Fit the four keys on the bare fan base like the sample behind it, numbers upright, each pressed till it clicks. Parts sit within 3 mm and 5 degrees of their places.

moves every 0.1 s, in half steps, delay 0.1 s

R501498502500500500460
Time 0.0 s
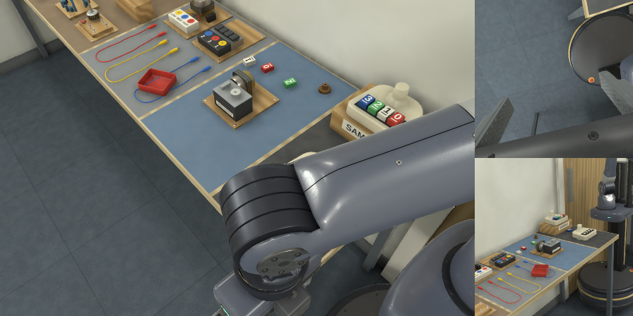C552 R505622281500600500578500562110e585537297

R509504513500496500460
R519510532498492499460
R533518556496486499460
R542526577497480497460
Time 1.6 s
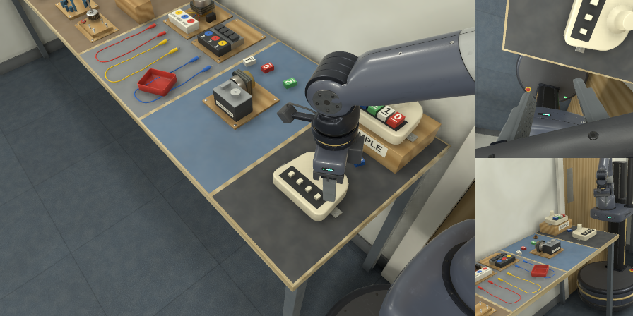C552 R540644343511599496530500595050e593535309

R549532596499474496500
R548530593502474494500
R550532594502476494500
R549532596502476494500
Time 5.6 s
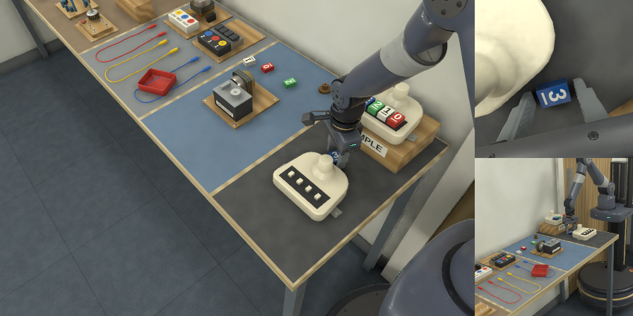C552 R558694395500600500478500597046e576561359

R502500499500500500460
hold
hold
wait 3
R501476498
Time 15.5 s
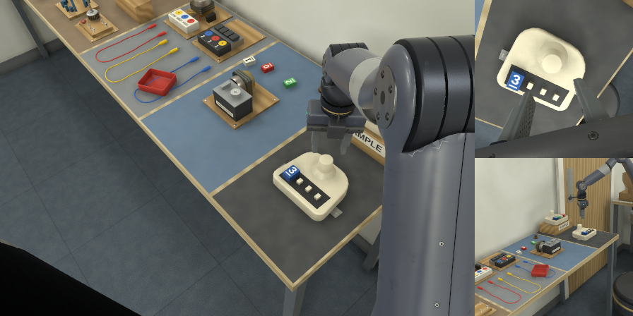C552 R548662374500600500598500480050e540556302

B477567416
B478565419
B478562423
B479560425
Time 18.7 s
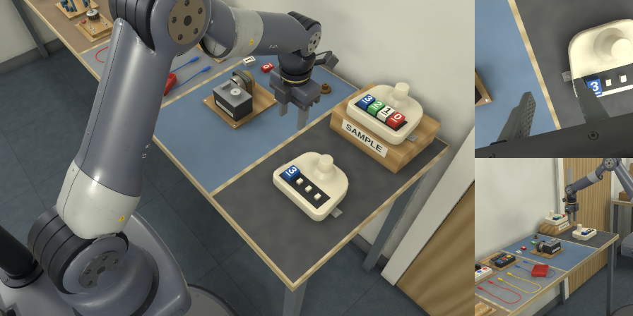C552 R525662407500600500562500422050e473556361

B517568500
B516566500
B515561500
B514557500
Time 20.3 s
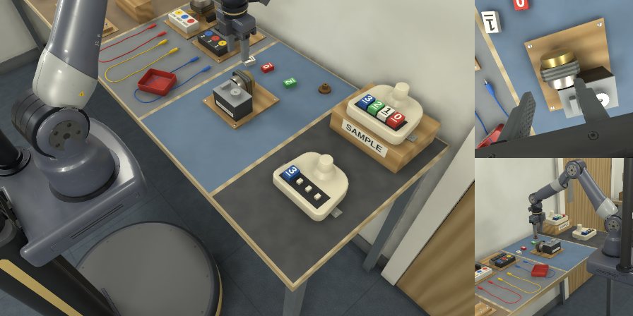C552 R498662467500600500562500422050e448556417

hold
R503502513500488500500
R506506531500472500500
R509510552500454500500
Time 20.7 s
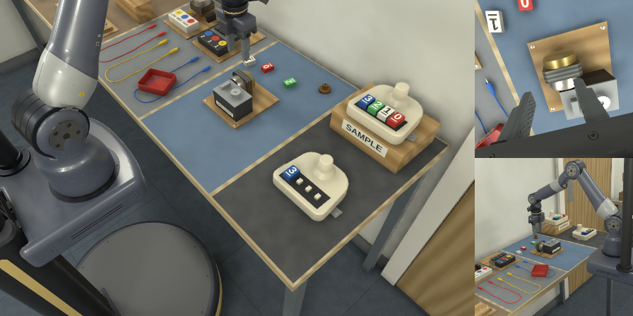C552 R499663470500600500570500428050e449558419

R512512565500444500500
R517514571500440500500
R517516571500438500500
R515522568502438501500
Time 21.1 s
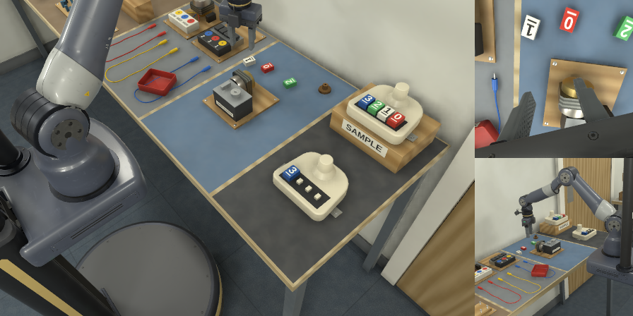C552 R502666485500600499593500464050e452568429

R514530566502438499500
R512540557501438498500
R510550548500438500500
R506556533502444501500
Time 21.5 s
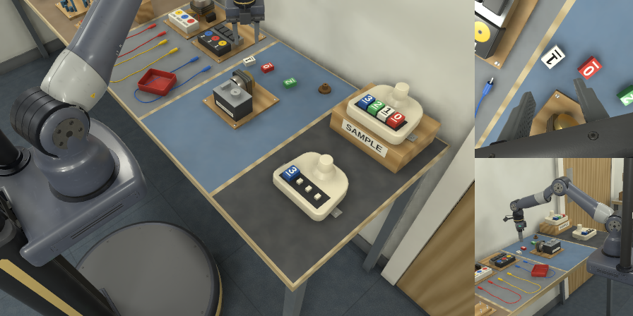C552 R505673497500600499600500505050e455579436

R503554519502450499500
R502542509502462499500
R501528502500474500500
R501514498
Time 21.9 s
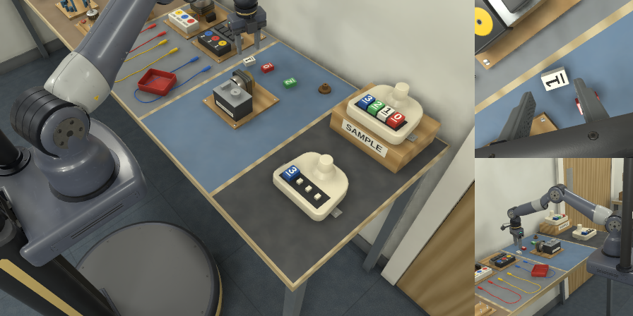C552 R506685501500600500592500540050e458590441

hold
hold
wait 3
R501496498
hold
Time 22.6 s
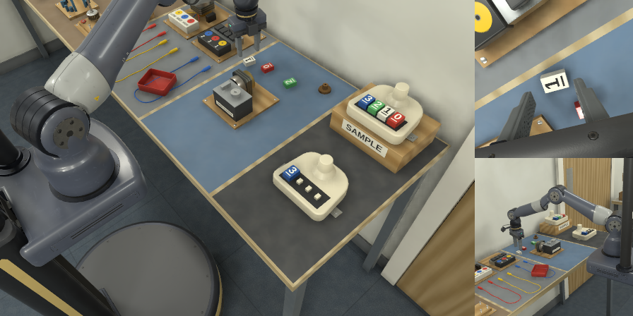C552 R506685501500600500591500541050e458591441

hold
hold
R501514496500498500500
R501530498
R501538498
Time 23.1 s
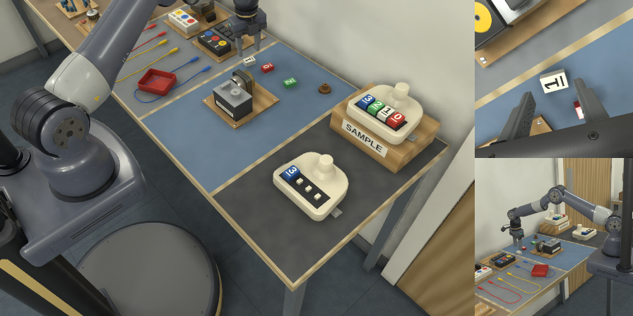C552 R506687501500600500591500541050e458593442

R501534498
R501528498
R501518498
R499506498
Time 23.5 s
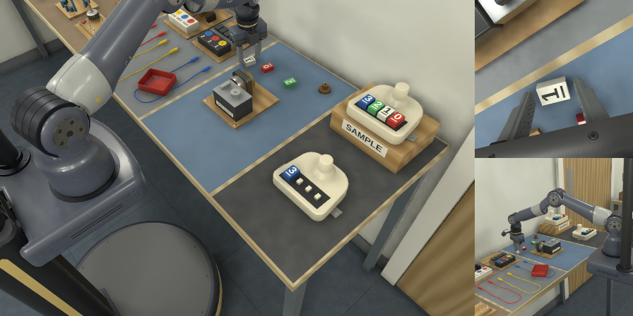C552 R506694501500600500591500541050e459596443

hold
hold
R501498498502500501460
R501500498502500501460
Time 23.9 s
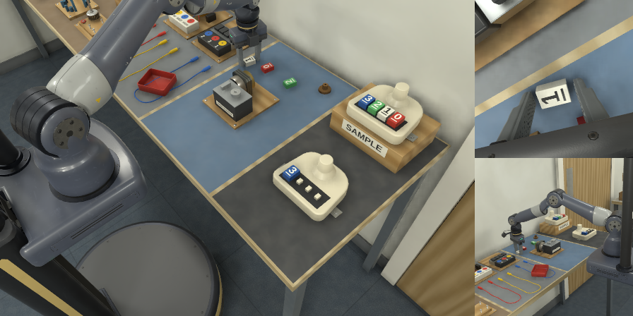C552 R506695501500600500591500541050e459596443

R499498498500500500460
R499498498500500500461
hold
hold
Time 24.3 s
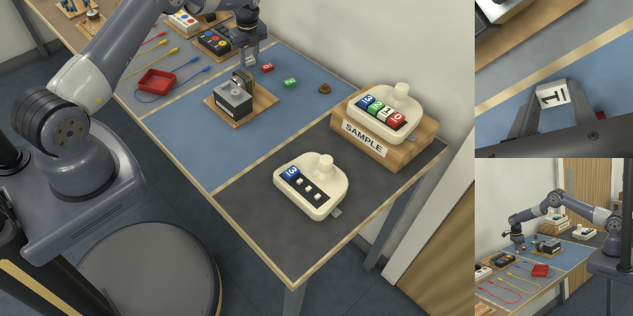C552 R506695501500600500591500541035e459596443

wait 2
R499474498
R499446496500504500500
R501416488500524500500
R505400474500546500500
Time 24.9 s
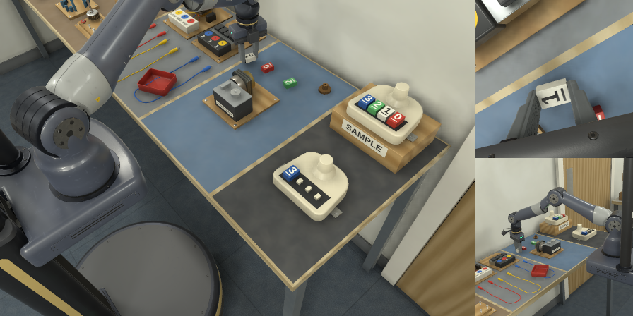C552 R506688501500600500592500538035e458589440

R512406447500558500500
R518428422500562500500
R522454400500564500500
R524480391499562502500
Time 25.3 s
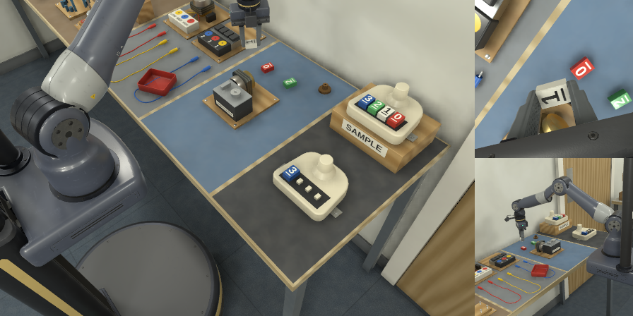C552 R509670488500600501600500495035e457573429

R525494387499562502500
R525498387498564499500
R523498386498564499500
R525498387500564500500
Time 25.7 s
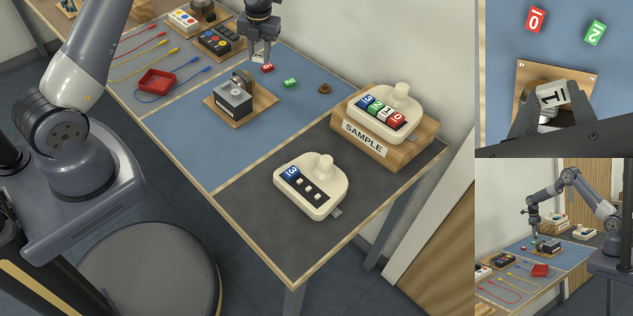C552 R514668467500600500589500455035e458566420

R525498387500562500500
R525498387498562499500
R525498387498564499500
R523500388500564500500
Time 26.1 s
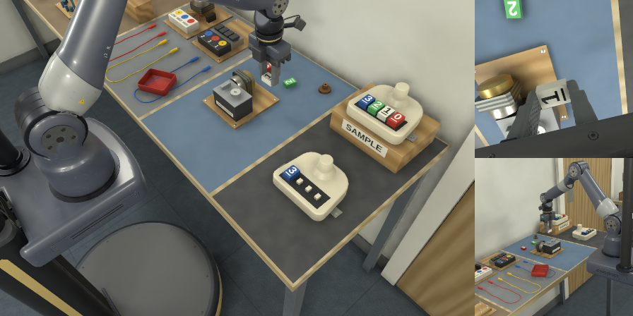C552 R520668440500600500553500415035e460559404

R525500387500564500500
R525498387500562500500
R525498389500562500500
R525498389500562500500
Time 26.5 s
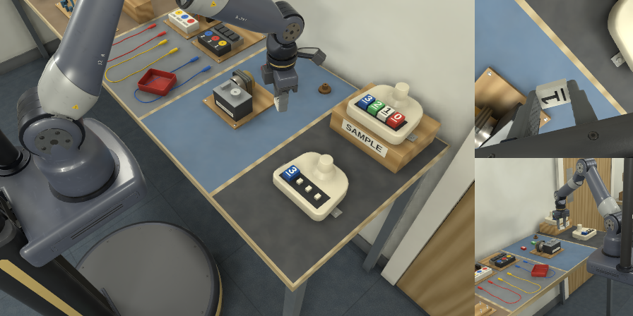C552 R525668415500600501508501400035e462556392

R525500387498562499500
R525500387498562499500
R525500389500564500500
R524500391500564500500
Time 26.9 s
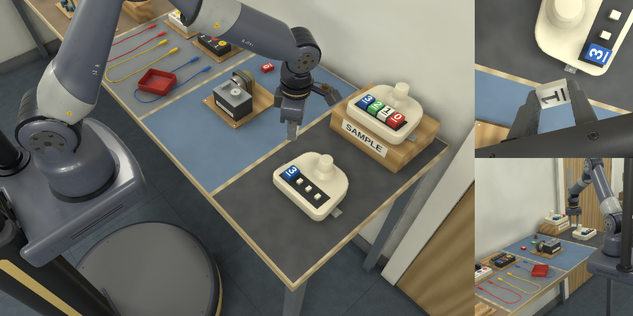C552 R530669394500600500467500406035e464556384

R522502400498556499500
R519506412498550499500
R513510433500538500500
R509514459500526500500
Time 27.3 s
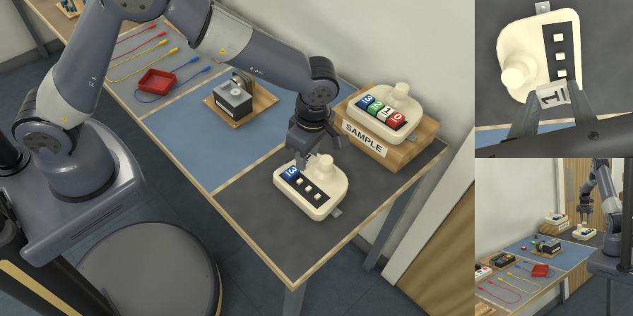C552 R535670370500600500427500432035e468559372

R503510482498514499500
hold
R498498499
hold
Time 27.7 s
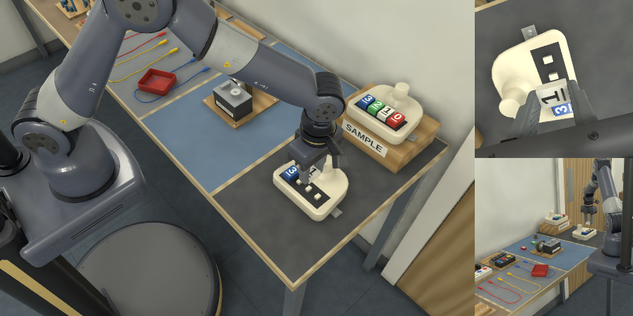C552 R536672366500600500421500438035e469560371

hold
hold
R498500501
R497500503
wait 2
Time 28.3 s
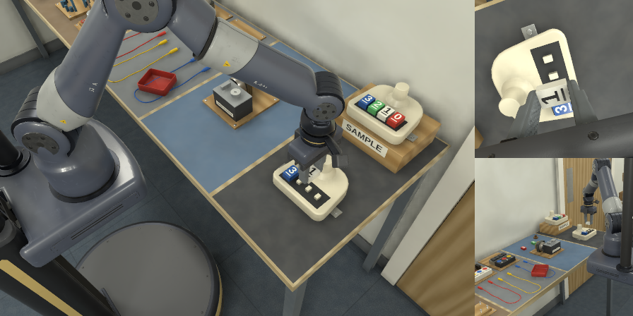C552 R536672367500600500421500438035e469560371

hold
R500520500
R501540498
R500546500
R498538499
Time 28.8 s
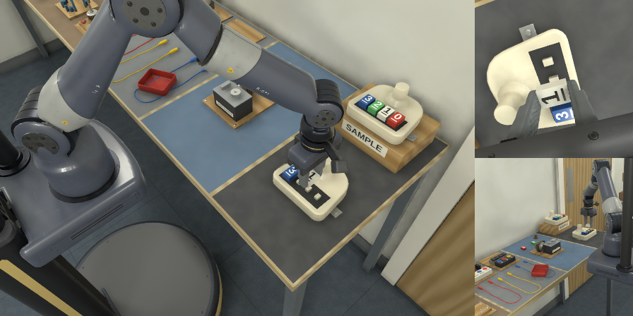C552 R536677366500600500421500438035e471562371

R498528499
R498522499
R500516500
R500512500
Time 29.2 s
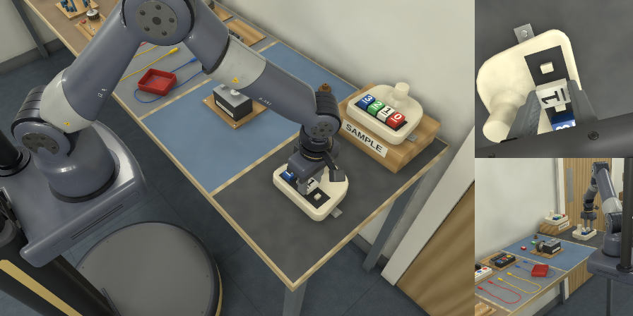C552 R536684366500600500421500438035e474565371

R500510500
R498512499
R498520499
R500518500
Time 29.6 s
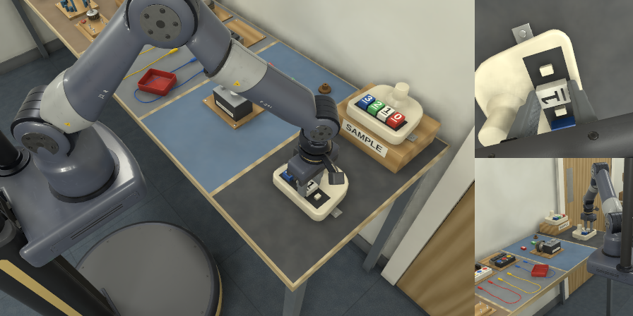C552 R536686366500600500421500438035e476567371

R500518500
hold
R500512500
R500506500
R500500500
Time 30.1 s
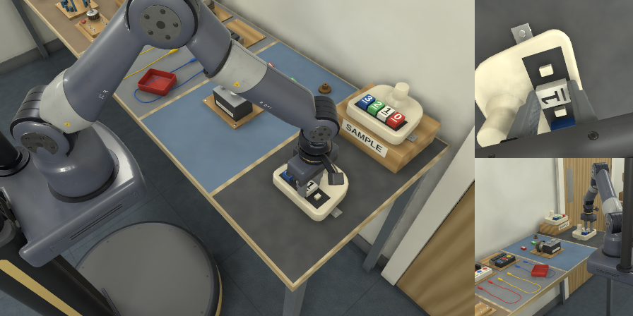C552 R536686366500600500421500438035e476567371

R500496500
hold
hold
R500494500500500500515
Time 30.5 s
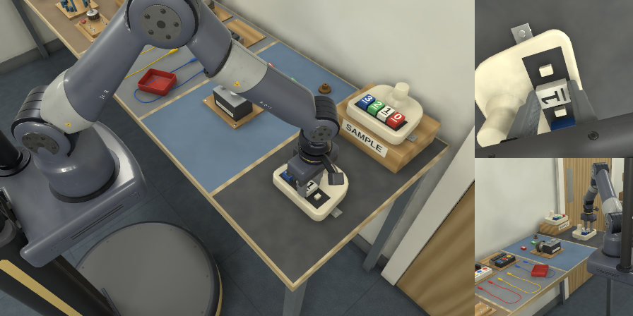C552 R536686366500600500421500438035e476567371

hold
hold
R498500499
hold
hold
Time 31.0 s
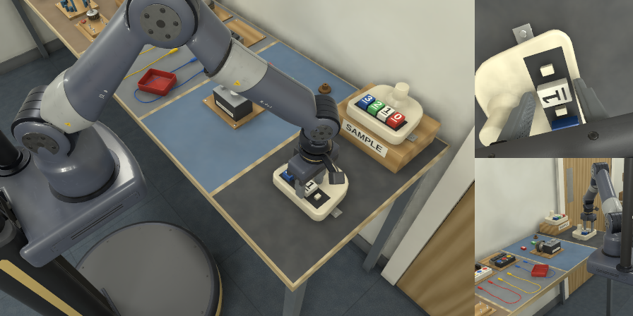C552 R536685366500600500421500438050e475567371

hold
R497478503
R497454512
R499438537500502500500
R498436564500504500500
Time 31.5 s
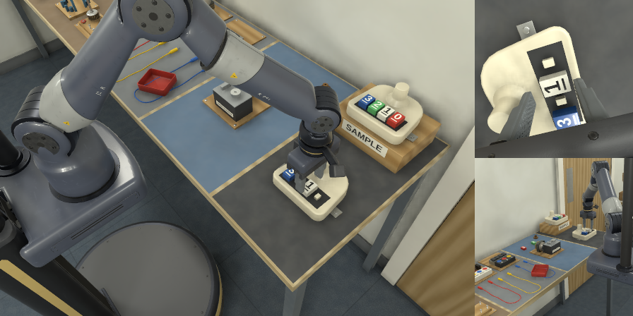C552 R536677370500600500421500439050e472563373

R499454584500506500500
R498474597502506501500
R498490603502506501500
R497496605500506500500
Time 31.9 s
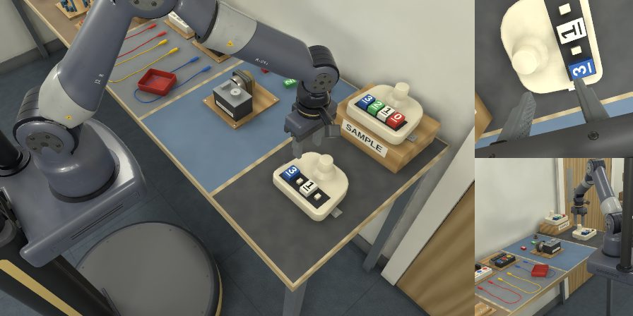C552 R536671387500600500419500442050e469560380

R497500605500506500500
R497500605500506500500
R498498603502506501500
R498498603502506501500
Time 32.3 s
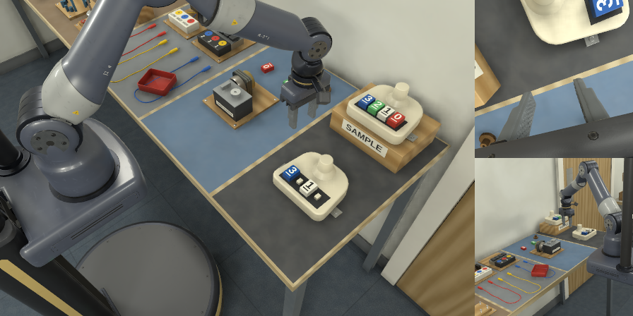C552 R536671413500600500416500446050e469563394

R497498605501508498500
R498498603501508498500
R498498603502506501500
R498498603502506501500
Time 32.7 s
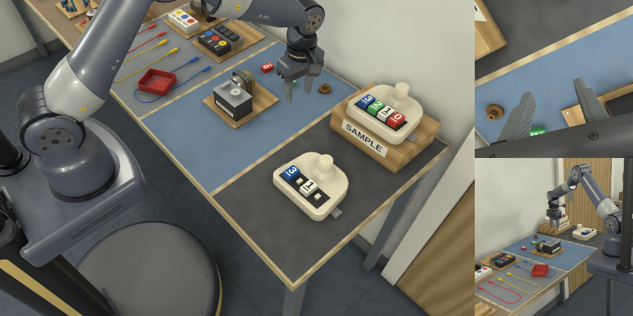C552 R536670433500600500413500450050e470566402

R498500603500506500500
R498502603500506500500
R499512601502506501500
R499524593502506499500
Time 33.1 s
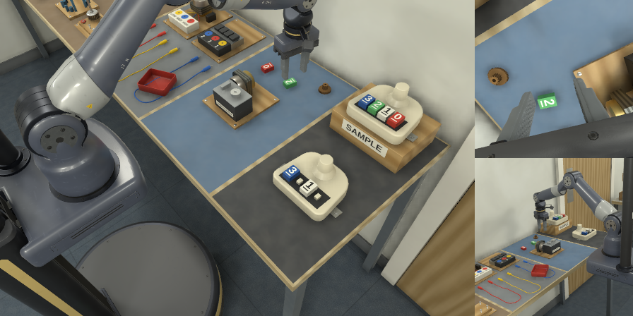C552 R536672459499600500411499455050e471578417

R497544574501506498500
R498556553
R499554527502504501500
R500540508
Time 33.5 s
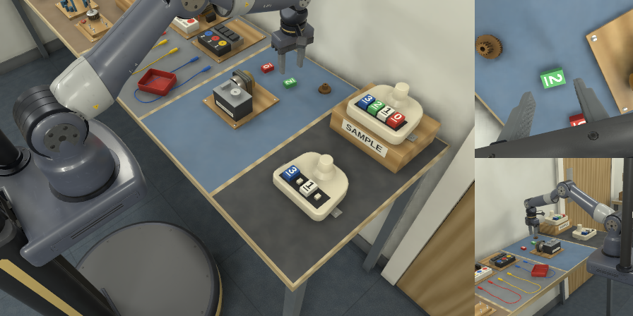C552 R536683471500600500409500458050e473590425

R500518500
hold
hold
hold
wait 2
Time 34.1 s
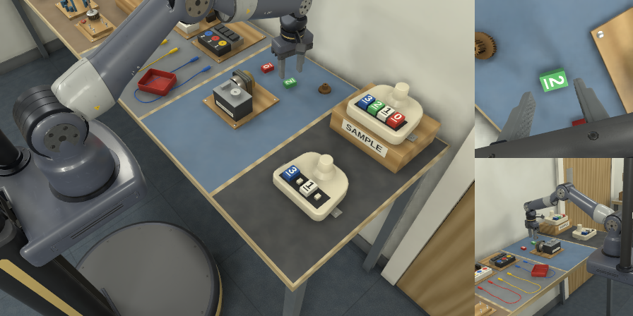C552 R536685471500600500409500458050e474592425

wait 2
R499514496
R500530494500502500500
R499536496
R499534498
R499528498
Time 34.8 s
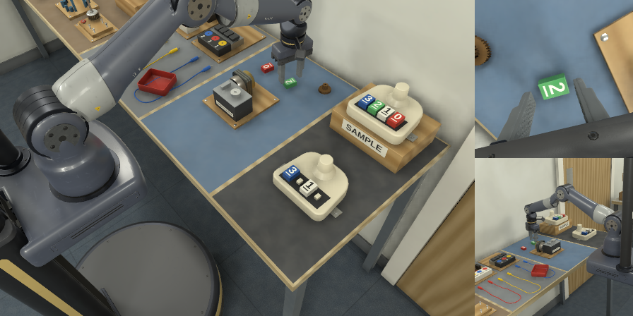C552 R536691470500600500409500459050e475595426

R501516498
R501506498
hold
hold
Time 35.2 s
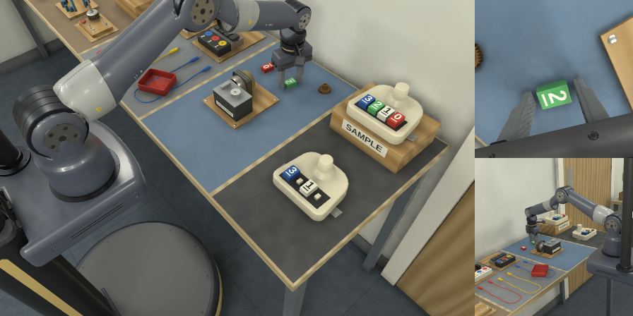C552 R536695470500600500409500459050e475597426

R498498499500500500460
R498498499500500500460
R499498498500500500460
R499498498500500500460
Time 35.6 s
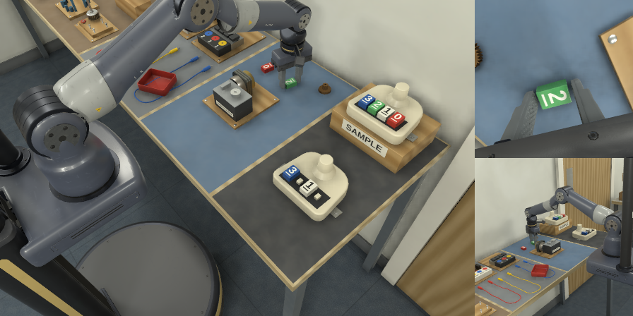C552 R536695471500600500409500459036e475597426

hold
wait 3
R501474498
R499448498501496498500
R498428493501474498500
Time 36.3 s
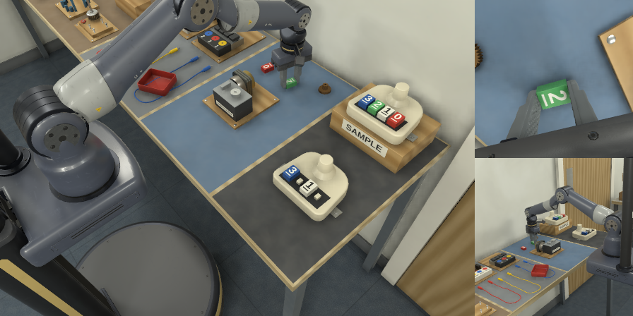C552 R537691470500600500409500459035e474593425

R497424487500450500500
R498426475499438502500
R497434462499434502500
R497448450500436500500
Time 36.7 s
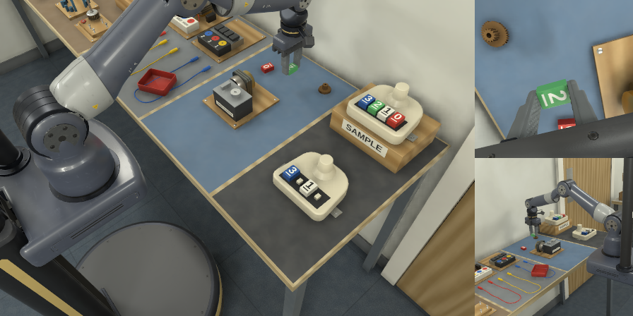C552 R536676467500600500430500428035e472582421

R497462441500438500500
R496476435498438499500
R497486431498438499500
R495494431500440500500
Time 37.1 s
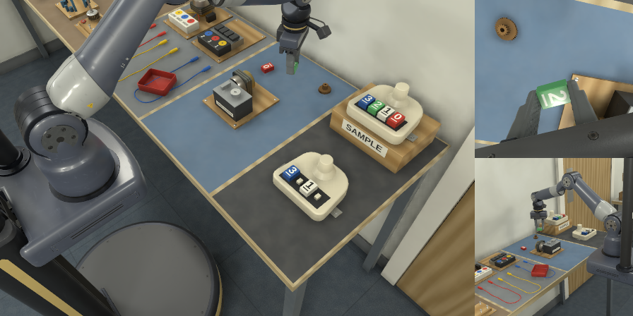C552 R535669454500600500470500404035e469573413

R495496431500440500500
R495498431500440500500
R497498431500440500500
R495500431500440500500
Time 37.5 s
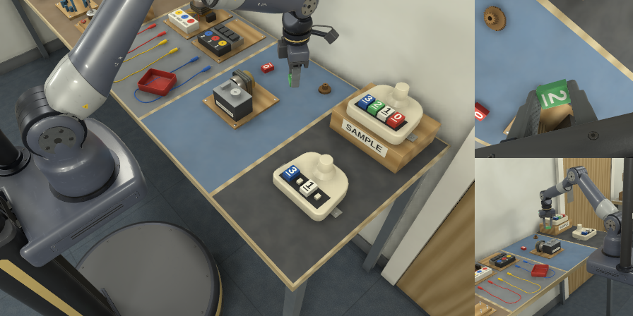C552 R535668439500600500515500401035e468567405

R495498431498440499500
R497498433498442499500
R497500433500442500500
R495498433500442500500
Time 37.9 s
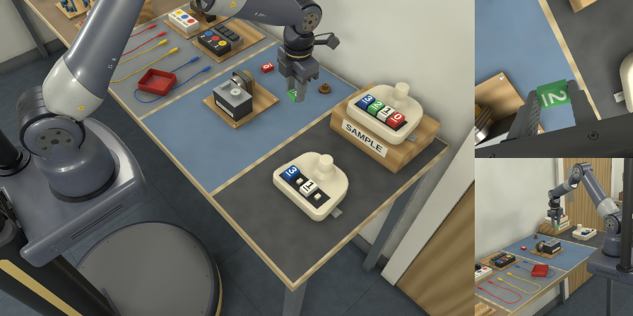C552 R534668425500600500556500417035e467562398

R495498433498442499500
R495498433498440499500
R497498433500442500500
R496498435500444500500
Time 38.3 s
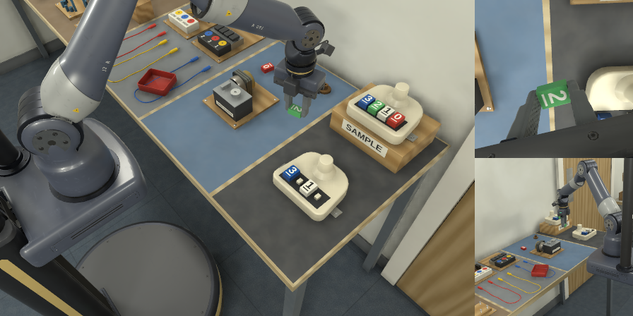C552 R533668412500600500583500444035e467560393

R496500435500442500500
R496500435500442500500
R496500435498444499500
R496498435498444499500
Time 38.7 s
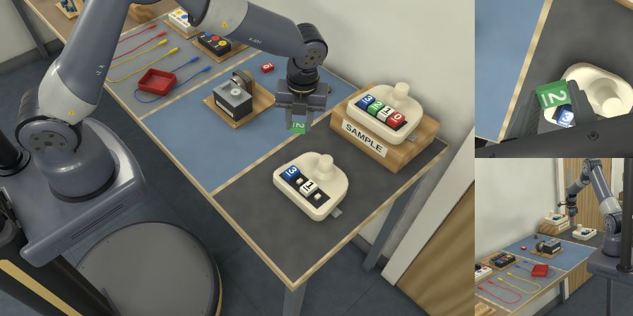C552 R533669398500600501599500484035e466558386

R496498435500442500500
R496500435500442500500
R496502437498444499500
R495504441498448499500
